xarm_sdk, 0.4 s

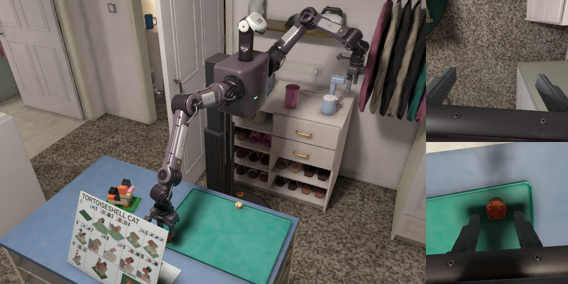R 129 -756 897, 0 1 -100, -100 -5 0, 46. L 491 322 1198, 0 0 -100, 0 100 0, 110. Base. Camera 883 -1458 2036, -48 67 -57, 82 57 -3
right.set_servo_cartesian([129.0, -756.3, 897.5, 179.9, 0.3, -87.1])
right.set_gripper_position(358)
left.set_servo_cartesian([491.3, 322.4, 1197.9, -179.9, 0.0, 180.0])
left.set_gripper_position(850)
base.move(0.0, 0.0, 0.0)

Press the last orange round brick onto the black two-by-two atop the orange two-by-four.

right.set_servo_cartesian([130.4, -756.5, 895.8, 180.0, 0.1, -87.0])
left.set_servo_cartesian([491.2, 322.6, 1198.0, -179.9, 0.0, 180.0])
base.move(-0.1, 0.0, 0.0)
